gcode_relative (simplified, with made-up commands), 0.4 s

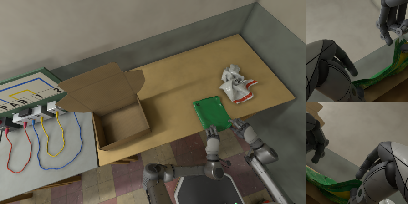R 454 -203 856, 84 27 -47, 44 14 88, 9, tips 17 33 122, 18 69 124, 7 47 80, -11 43 72. L 461 -97 836, 84 -28 -47, -44 15 -88, 13, tips 16 -30 122, 18 -72 124, 6 -47 81, -11 -44 71. Base. Camera 343 195 1693, 43 -2 -90, -30 -94 -12

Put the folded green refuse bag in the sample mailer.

T1 G91 G1 X0.1 Y-1.6 Z-4.3 A0.0 B0.0 C0.0 S0.0
T1 M100 (thumb) 0.8 5.1 0.1
T1 M100 (index) 0.1 -5.3 0.1
T2 G91 G1 X0.0 Y0.0 Z0.0 A0.0 B0.0 C0.0 S13.2
